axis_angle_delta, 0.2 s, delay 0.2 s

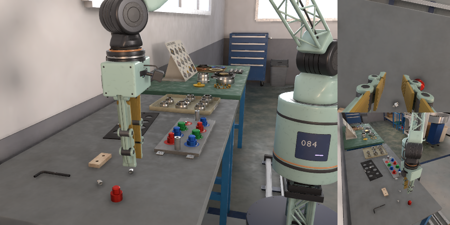R 766 -507 892, -2 1 -100, 100 9 -2, 38. Base. Camera 1432 -188 1218, -91 -30 -29, -31 95 -1

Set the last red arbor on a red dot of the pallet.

position: 7.4 -1.4 -1.9; rotation: -0.32 -0.95 0.02 1.4
base: 0.0 0.0 0.0
